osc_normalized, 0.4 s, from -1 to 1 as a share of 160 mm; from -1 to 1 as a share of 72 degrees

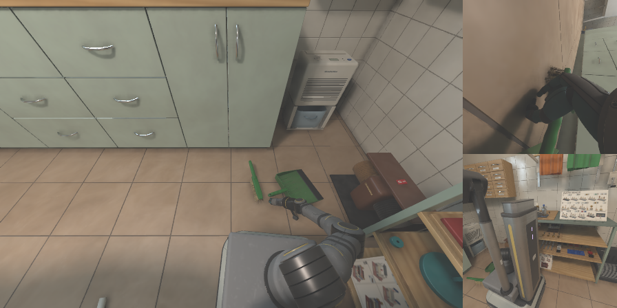R 481 -63 13, 57 -10 -82, 3 100 -9, 22, tips 13 15 105, 13 63 105, 5 37 62. Base. Camera 15 165 1005, 63 6 -77, 9 -100 0

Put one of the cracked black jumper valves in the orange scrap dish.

[-0.019, -0.009, 0.017, 0.000, -0.002, -0.045, 0.46, 0.000, 0.000, 0.000, -0.001, 0.006, 0.001, 0.000, 0.000, 0.000, 0.000, 0.000, 0.000]
